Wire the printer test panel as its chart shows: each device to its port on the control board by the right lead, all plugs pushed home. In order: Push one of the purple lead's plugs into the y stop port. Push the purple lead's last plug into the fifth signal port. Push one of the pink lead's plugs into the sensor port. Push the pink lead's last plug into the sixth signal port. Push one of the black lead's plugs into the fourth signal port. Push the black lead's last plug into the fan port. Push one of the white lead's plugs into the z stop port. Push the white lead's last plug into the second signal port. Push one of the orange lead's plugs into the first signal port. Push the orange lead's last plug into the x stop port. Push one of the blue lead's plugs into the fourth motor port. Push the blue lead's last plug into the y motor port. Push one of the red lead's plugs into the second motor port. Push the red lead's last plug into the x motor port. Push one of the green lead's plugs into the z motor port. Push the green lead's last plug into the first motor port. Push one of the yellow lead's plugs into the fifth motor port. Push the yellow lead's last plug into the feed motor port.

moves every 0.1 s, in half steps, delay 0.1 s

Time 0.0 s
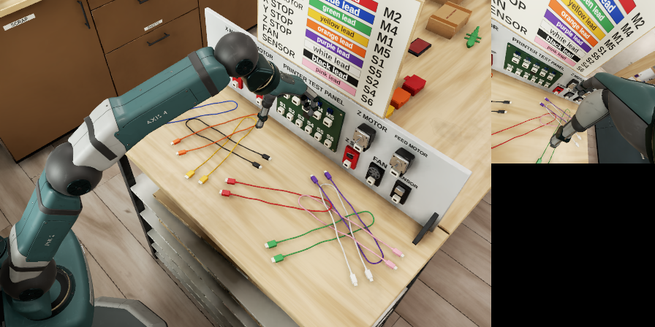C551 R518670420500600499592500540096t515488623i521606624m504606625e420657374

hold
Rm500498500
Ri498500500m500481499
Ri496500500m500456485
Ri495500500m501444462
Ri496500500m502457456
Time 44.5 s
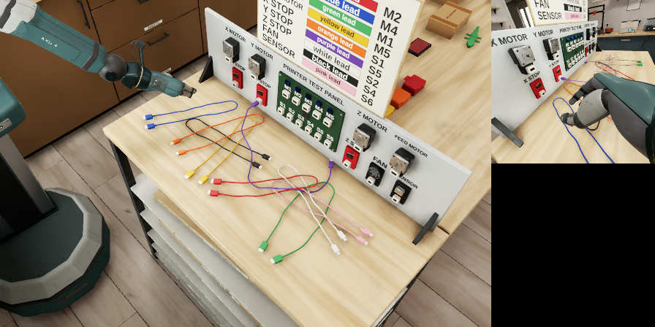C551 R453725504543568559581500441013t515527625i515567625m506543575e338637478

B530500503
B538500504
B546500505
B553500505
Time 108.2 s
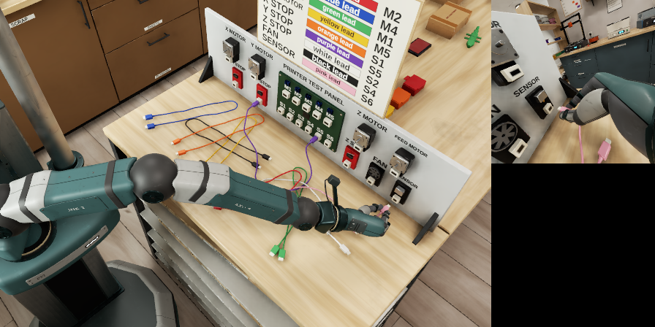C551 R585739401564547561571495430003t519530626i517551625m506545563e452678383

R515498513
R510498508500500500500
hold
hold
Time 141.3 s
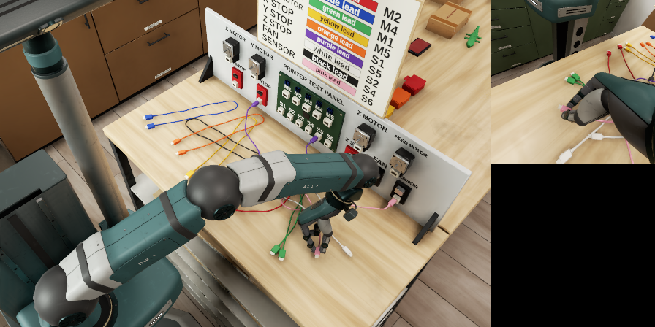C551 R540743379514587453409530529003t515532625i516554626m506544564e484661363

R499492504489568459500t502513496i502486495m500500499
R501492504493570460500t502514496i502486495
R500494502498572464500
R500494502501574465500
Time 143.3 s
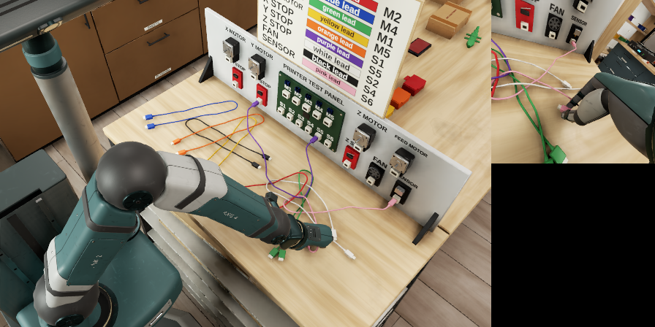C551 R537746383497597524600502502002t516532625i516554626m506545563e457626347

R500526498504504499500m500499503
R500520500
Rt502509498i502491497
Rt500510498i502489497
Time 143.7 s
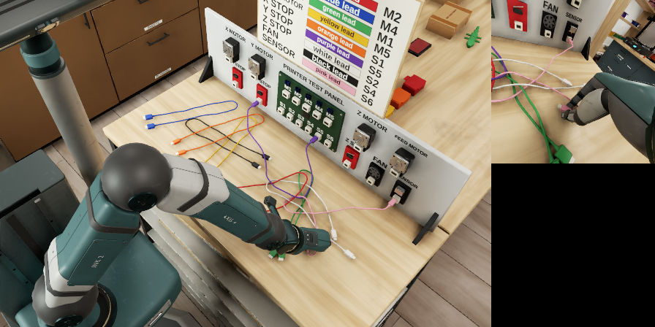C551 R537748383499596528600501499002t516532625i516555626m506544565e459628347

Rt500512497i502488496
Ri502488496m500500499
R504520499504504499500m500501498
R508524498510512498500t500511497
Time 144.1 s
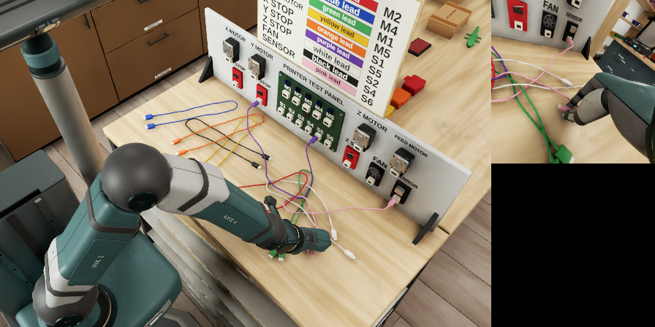C551 R537748383499596528600501499002t516532625i517554626m506544565e459628347

R514526497518520496500t500511497i501490496m500500499
R517530494525528494500t501511497i501491497
R519532492529532492500i500493498m500499501
R520532489531532491500t502513497i500495498m500499502
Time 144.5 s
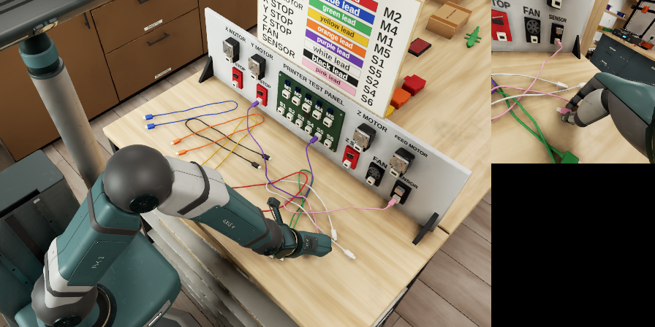C551 R539748382507591541598501482005t514529625i517551625m506545564e460628347

R522532489532530487500t501512498
R519532486533528485500m500500502
R519530484533528483500
R520530481533526483500t495514497i501495498
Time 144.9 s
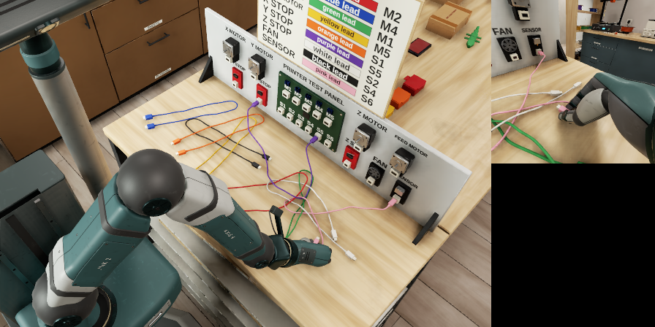C551 R542749382524577559592500462004t521527626i517549625m506544566e464631347

R522528479533524481500m500500501
R522528477533522481500
R522528477532518479500m500500501
R520526479530516479500
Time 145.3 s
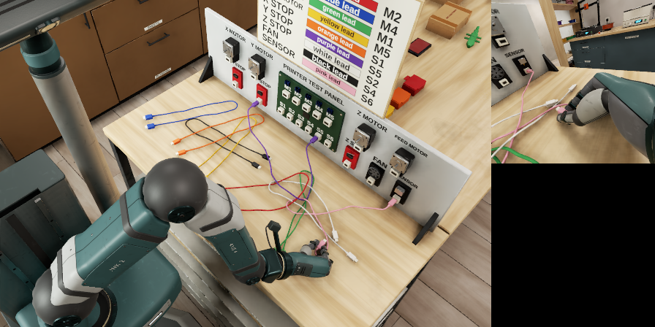C551 R545749380541558570586500449006t521524627i518545623m506544567e472638348

R517526482521510485500
R512524487510506492500
R507522492503502497500
hold
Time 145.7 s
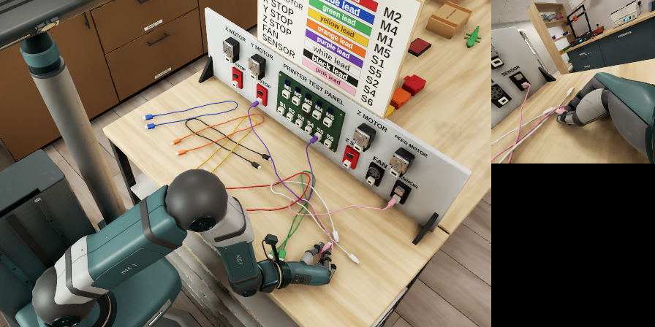C551 R548750378553539575582499442006t521523627i518544623m506544567e479646349

R505520495
hold
hold
hold
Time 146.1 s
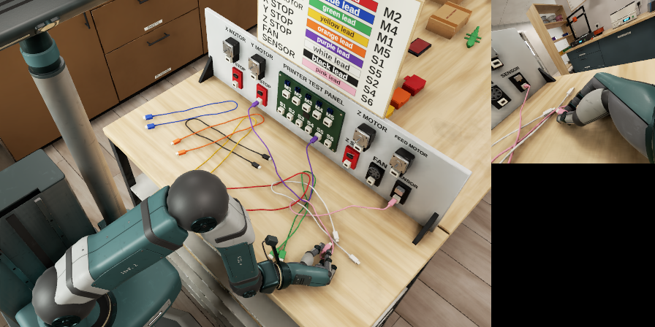C551 R549750378554539575582499442006t521523627i518543623m506544567e479647349

hold
Rt495521496i500499500
R502518498t495526494i500496498
R500506498501500504500t496528493i501493497m500501498
R498492500
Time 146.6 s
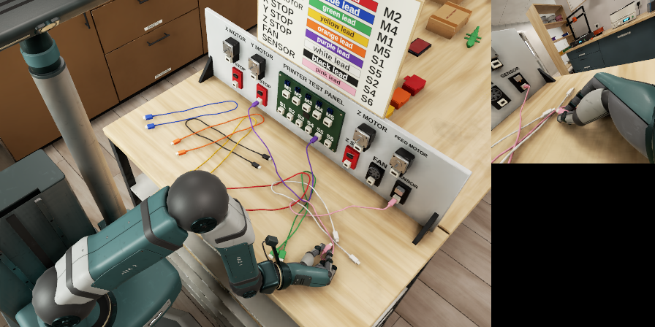C551 R549750377554539575581499442005t520524627i518545623m506544567e479647349

R502476508499498504500m500500497
R508458517m500500498
R517448531500494500500t500519495i502490496m500500498
R528446545500492500500t500516497i501493498m500500499
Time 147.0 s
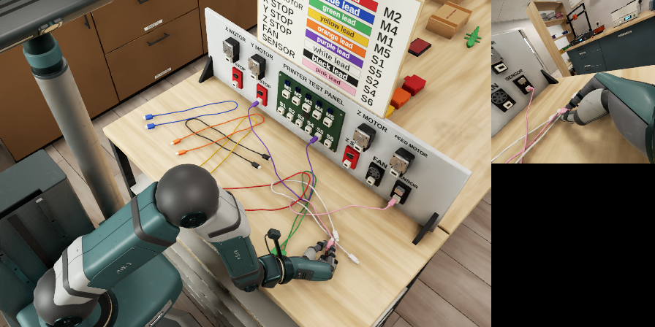C551 R549744380552540576582501443004t516529626i517550625m506544564e475642348

R539452555500492500500m500500501
R541460559500492500500i501492497
R535474548500494500500t501517496i502491497m500500502
R524484534500496500500t501518495i502489496
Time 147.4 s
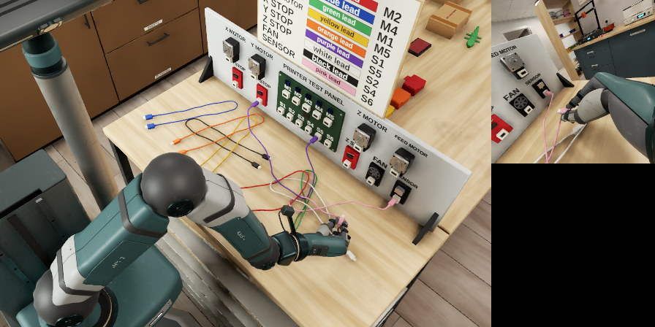C551 R556735390548540578585501447004t515529627i517551625m506544564e470637351

R512490516t501517496i502490497m501500500
Rt501516496i501491497
hold
Rm500500501
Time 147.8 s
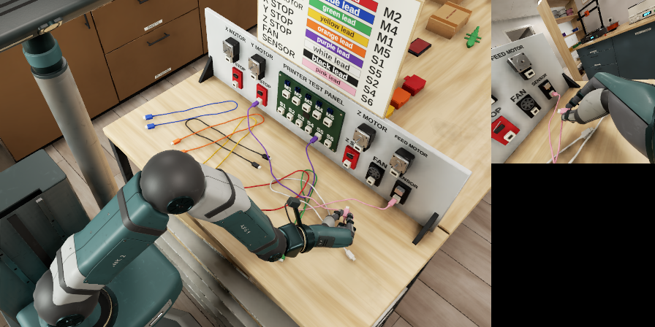C551 R559733394546540579586501449003t514530626i517552626m507544565e470637352

hold
hold
R500502500
R500502498
hold
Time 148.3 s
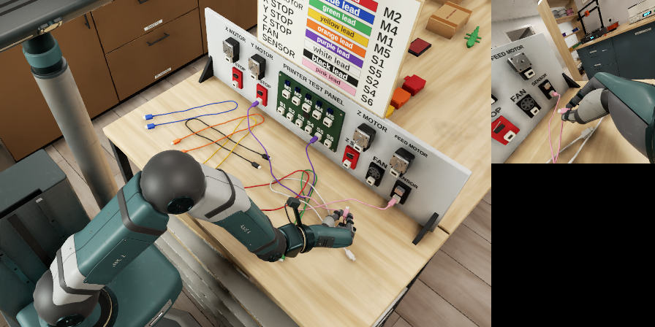C551 R559733394546540579586501449003t514530626i517552626m507544566e470637352

hold
R500500500
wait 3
R504492499
R512480497
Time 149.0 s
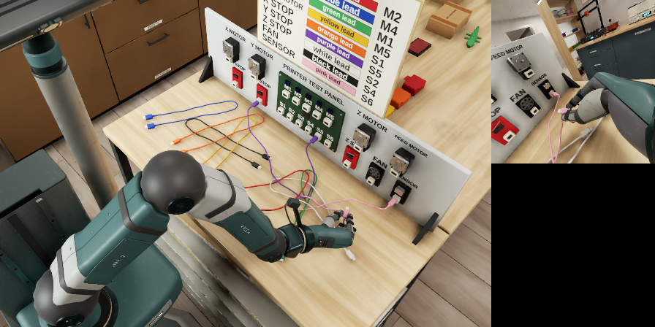C551 R559733394546540579586501449003t514530626i517552626m507544566e470637352

R518470496500502498500
R519468494
R515476495500502498500
hold
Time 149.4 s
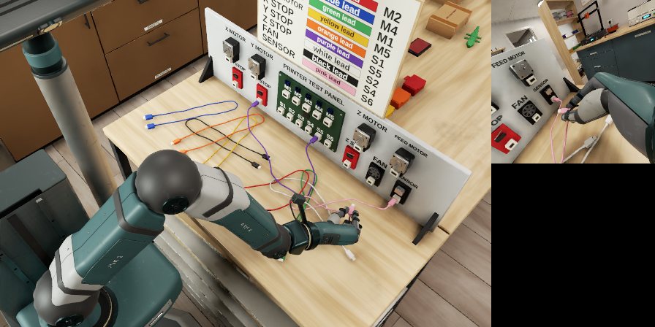C551 R562728394547539579586501448003t514530626i517552626m507544566e468635350

hold
R500500500
hold
B497500500
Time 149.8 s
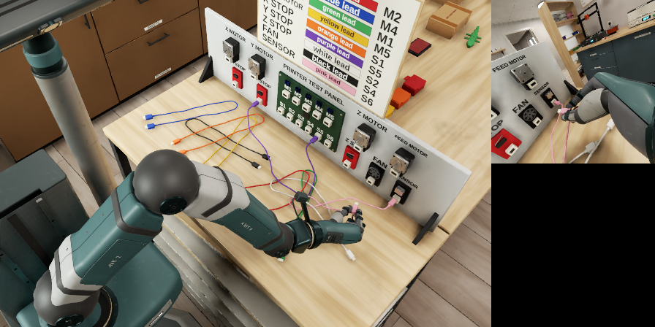C551 R563727393548539579585500448003t514530626i517552626m507544566e468635350

B488500500
B475500500
B462500501
B452500501
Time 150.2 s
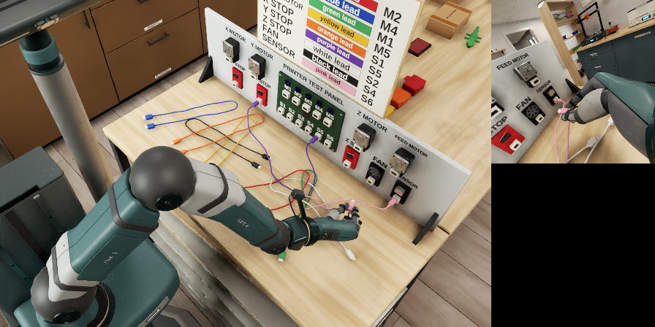C551 R560727397548539579585500448003t514530626i517552626m507544566e464635354

B443500501
B438500501
B435500501
B436500501
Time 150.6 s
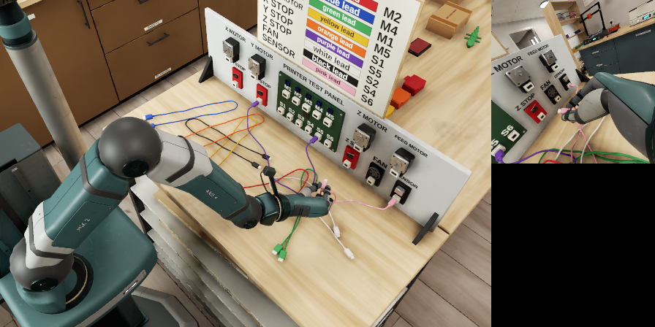C551 R544727414548539579586500448003t514530626i517552626m507544566e448635370

B438500501
B445500500
B454500500
R502500498500500500500 B465500500
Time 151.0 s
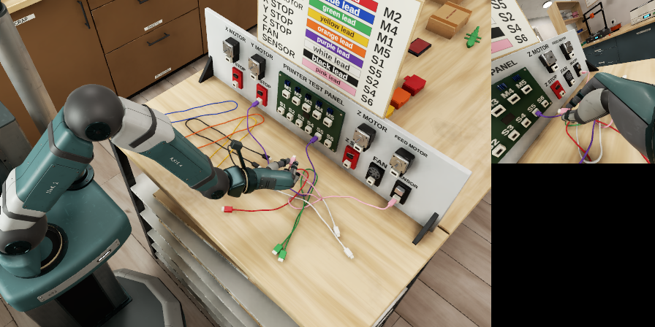C551 R528727431547539579586500448003t514530626i517552626m507544566e430635389

B478500501
hold
hold
hold
